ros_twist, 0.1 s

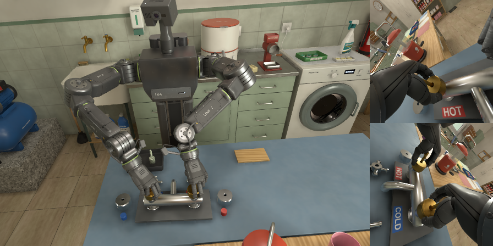R 618 -74 90, 0 -2 -100, 67 74 -1, 37, tips 11 14 104, 20 64 105, 5 63 105, -8 33 50, -18 33 45. L 620 77 91, -1 1 -100, -94 -33 0, 37, tips 14 -14 104, 20 -63 105, 4 -63 105, -8 -34 50, -17 -33 45. Base. Camera 1136 67 735, -82 -1 -57, 3 100 -6

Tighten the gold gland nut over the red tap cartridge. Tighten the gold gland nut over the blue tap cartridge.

right_twist: {linear: {x: 0.007, y: 0.003, z: -0.001}, angular: {x: -0.03, y: 0.05, z: -1.28}}
right_gripper: {position: 0.022}
right_thumb: {thumb_x: 0.000, thumb_y: 0.000, thumb_z: 0.000}
right_index: {index_x: 0.000, index_y: 0.000, index_z: 0.000}
right_middle: {middle_x: 0.000, middle_y: 0.000, middle_z: 0.000}
right_ring: {ring_x: 0.000, ring_y: 0.009, ring_z: -0.006}
right_little: {little_x: -0.003, little_y: 0.011, little_z: -0.018}
left_twist: {linear: {x: 0.004, y: -0.007, z: -0.001}, angular: {x: -0.01, y: -0.01, z: -1.21}}
left_gripper: {position: 0.022}
left_thumb: {thumb_x: 0.000, thumb_y: 0.000, thumb_z: 0.000}
left_index: {index_x: 0.000, index_y: 0.000, index_z: 0.000}
left_middle: {middle_x: 0.000, middle_y: 0.000, middle_z: 0.000}
left_ring: {ring_x: 0.000, ring_y: 0.000, ring_z: 0.000}
left_little: {little_x: 0.000, little_y: 0.000, little_z: 0.000}
cmd_vel: {linear: {x: 0.000, y: 0.000}, angular: {z: 0.00}}
